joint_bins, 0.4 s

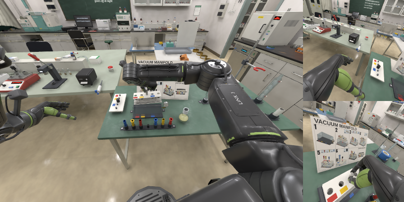R joints 100 24 -98 90 58 -106 134, 584 -162 192, 29 0 -96, 36 -93 10, 3, tips 16 34 125, 16 58 126, 6 45 65, -10 42 57, -22 41 52. L joints 135 -15 147 119 -53 -60 -73, 530 233 199, 31 -64 -70, -90 -44 0, 96, tips 15 12 123, 21 -106 124, 4 -106 125, -13 -107 122, -28 -104 102. Torso joints 376. Base. Head -19 42. Camera 103 -27 552, 70 -24 -67, -32 -95 0

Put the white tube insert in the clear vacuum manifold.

127 124 120 126 129 134 135 0 128 128 128 128 128 128 128 128 128 128 128 128 128 128 128 128 128 128 128 128 128 128 255 128 128 128 128 128 128 128 128 128 128 128 128 128 128 128 129 128 128 128 128 128
